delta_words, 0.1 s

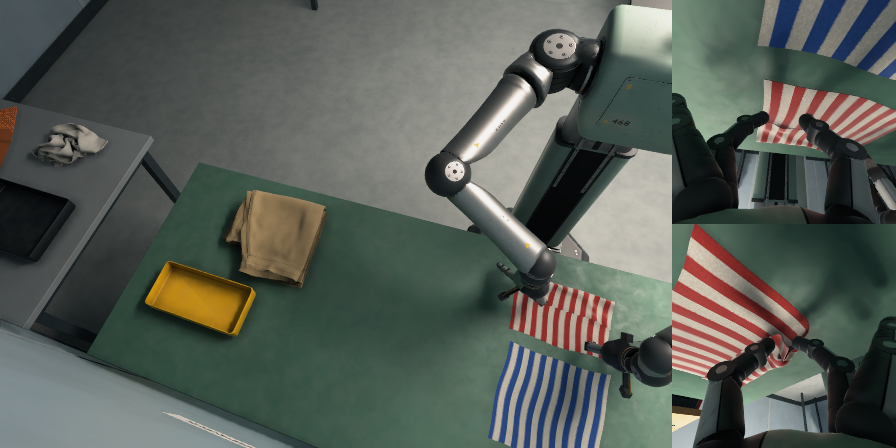R 430 1240 420, 23 97 12, -47 0 88, 19, tips 0 -20 145, 23 101 131, 0 17 146, -23 98 133. L 586 1233 256, 7 92 39, -98 0 17, 34, tips 0 27 145, 23 -103 129, 0 -25 147, -23 -102 129. Base. Camera 1280, -9 88 47, 100 10 0

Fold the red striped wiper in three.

R right 5 down 6 away 4 open 3t500499501i500502498m500502501r500504496 Lt500500500i500499500m500500500r500500500 B500500500
